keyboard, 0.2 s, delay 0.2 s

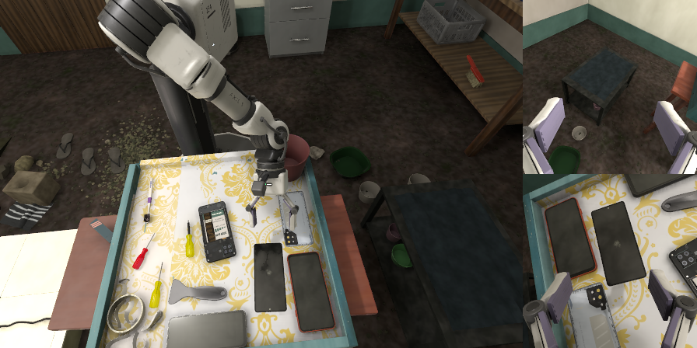R 8 611 292, 2 76 -65, -97 17 17, 84. L 381 383 1119, 50 43 -75, -79 -14 -60, 96. Camera 1562, -3 81 59, 100 3 0

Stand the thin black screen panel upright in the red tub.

R> a3 f14 s8 k5 q3 j3
